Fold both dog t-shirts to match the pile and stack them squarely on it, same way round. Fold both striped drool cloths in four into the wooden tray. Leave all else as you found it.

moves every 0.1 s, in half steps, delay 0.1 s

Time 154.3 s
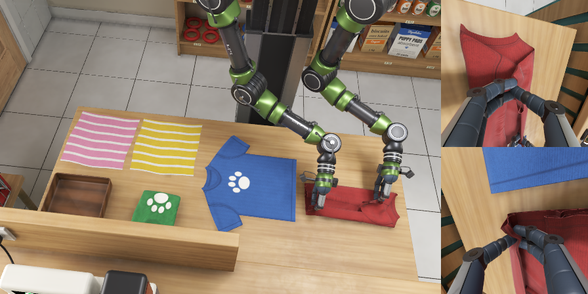C556 R597832409493589455513545588000t500496640i512507644m488508644e532765491 L654825415490585449484448416000t500502640i512495644m488494644e598770513

R501502516486500501500 L500518521
R500502513488500501500 L500514518
R500502509 L500510513497500501500
R499500506496500500500
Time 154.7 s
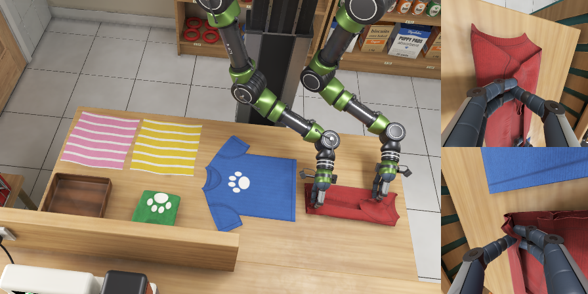C556 R597833411493585448512553584000t500496640i512507644m488508644e532765493 L654829418490584447484446417000t500502640i512495644m488494644e596769513

R498500504
hold
hold
hold
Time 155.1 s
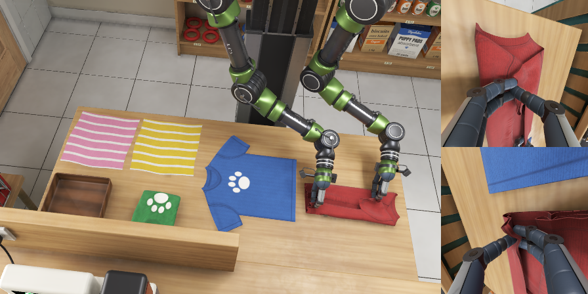C556 R598833411493584446512554583000t500496640i512507644m488508644e532765493 L654830419489584447484446418000t500502640i512495644m488494644e596769513

R498498504503500499500 L498498504501500498500
R499498506507500499500t500515492i500485493m500485493 L498498504503500499500
R500496509514500499500t500511495i500490495m500489495 L498496504505500498500t500489495i500511495m500512494
R499494511522500496500t500509496i500491496m500491496 L498494504510500498500t500503502i500498500m500500499
R498494512531500496500t500504499i500495498m500494498 L499494506513500498500t500513506i500490503m500491502
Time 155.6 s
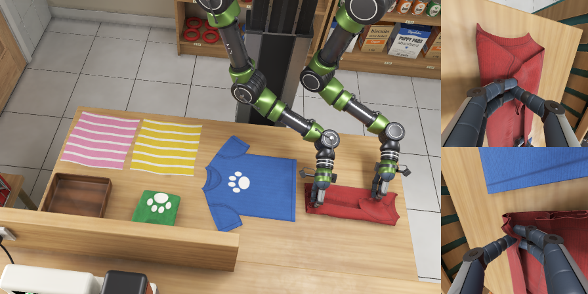C556 R598833412493586449512552585000t500496640i512507644m488508644e531766493 L654830419490585448484447417000t500502640i512495644m488494645e596769513

R497494514537500495500t500494503i500504501m500503501 L499492506515500497500t500515505i500489503m500490502
R499494515539500494500t500486505i500511502m500510502 L499492506518500496500t500516504i500488502m500487502
R499494515541500495500i500509502m500508502 L497490505518500496500t500507501i500495501m500495501
R500494513539500494500t500487502i500510501m500510501 L498490504518500496500t500505500i500495500m500495500
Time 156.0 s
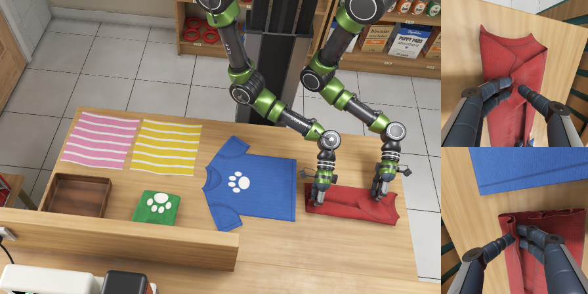C556 R598833414495593464513536592003t500491643i512510645m488511645e530766492 L654829420491588454483453413014t500516645i512485646m488485646e597769514

R499494511539500494500t500494501i500505501m500505501 L498490504515500497500
R498496508537500495500t500496500i500504500m500504500 L500490504515498497500
R497496505535500494500t500499500 L498488504515498497500t500501500i500498500
R498498504535500494500m500501500 L499486502515500497500m500499500
